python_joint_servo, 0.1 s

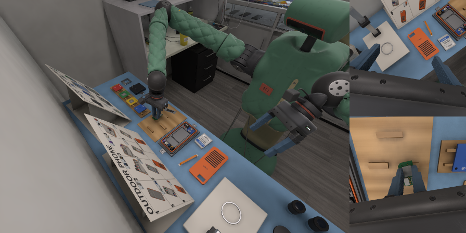R joints -42 119 40 124 96 -67 39, 651 -352 857, 17 1 -99, 25 -97 4, 18. L joints 103 53 -69 142 -100 85 -139, 553 113 1067, 62 -27 -73, -65 -70 -30, 110. Torso joints 459. Base. Camera 914 156 1483, -40 -52 -75, -77 64 -4
right.servo_j([-0.732, 2.070, 0.694, 2.172, 1.676, -1.174, 0.688])
right.gripper.move(0.018)
left.servo_j([1.796, 0.933, -1.212, 2.477, -1.753, 1.490, -2.428])
left.gripper.move(0.110)
torso.move(0.459)
base.move(0.000, 0.000, 0.000)

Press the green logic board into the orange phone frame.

right.servo_j([-0.717, 2.089, 0.697, 2.165, 1.704, -1.188, 0.791])
right.gripper.move(0.016)
